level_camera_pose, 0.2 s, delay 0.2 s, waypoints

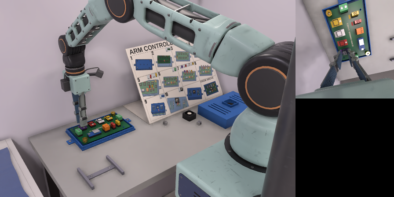R -248 543 919, -1 100 0, 58 0 -81, 23. Base. Camera 598, -1 45 89, 100 1 0
R438636480499600500558500419023 B500500500

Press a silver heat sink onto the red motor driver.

R441631480500600500558500419027
